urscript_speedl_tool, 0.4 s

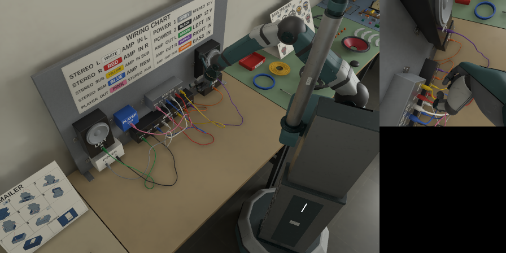R 8 1086 1142, -80 59 -11, 48 75 46, 10, tips 18 29 107, 18 65 107, 7 43 74. Base. Camera 1326, 0 77 64, 100 0 0

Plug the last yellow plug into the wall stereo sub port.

speedl(in_tool([-0.162, -0.044, -0.136, 0.03, -0.09, -0.07]), a=5)
rq_move(228)
set_thumb([0.000, 0.000, 0.000])
set_index([0.000, 0.000, 0.000])
set_middle([0.000, 0.000, 0.000])
set_base([0.000, 0.000, 0.000])
